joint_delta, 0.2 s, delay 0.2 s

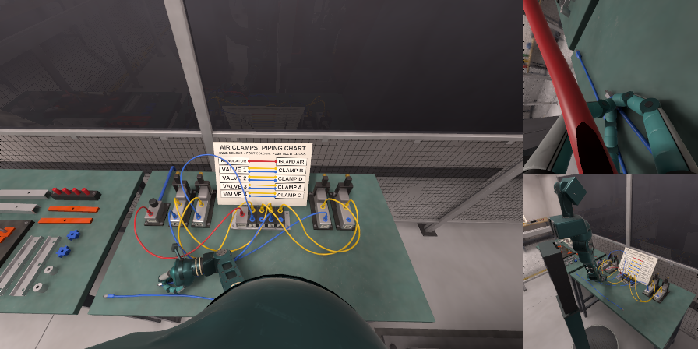R joints -43 12 42 102 -78 52, 196 403 19, -35 71 -61, 27 -55 -79, 0, tips 0 1 147, 10 6 151, -9 5 151. Torso joints 829. Base. Head 13 51. Camera 104 17 868, 61 14 -78, 22 -97 0

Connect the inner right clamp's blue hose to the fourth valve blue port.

R501488529495503518535t500520484i466481469m535480468 B500500500 E500500
